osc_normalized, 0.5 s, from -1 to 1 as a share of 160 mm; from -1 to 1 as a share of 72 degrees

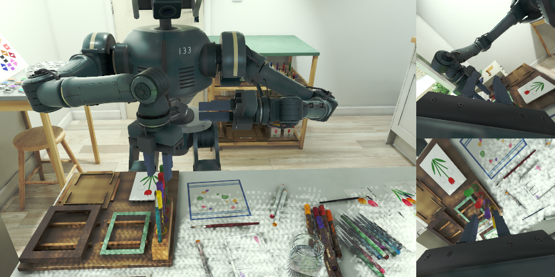R 484 5 189, -1 1 -100, 44 90 0, 34. L 387 110 297, 0 -100 0, -57 1 -82, 34. Base. Camera 1084 92 601, -88 4 -48, 4 100 0

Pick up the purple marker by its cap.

[0.035, -0.001, -0.008, 0.000, 0.000, 0.000, 0.39, 0.000, 0.000, 0.000, 0.000, 0.000, 0.000, 0.37, 0.000, 0.000, 0.000]
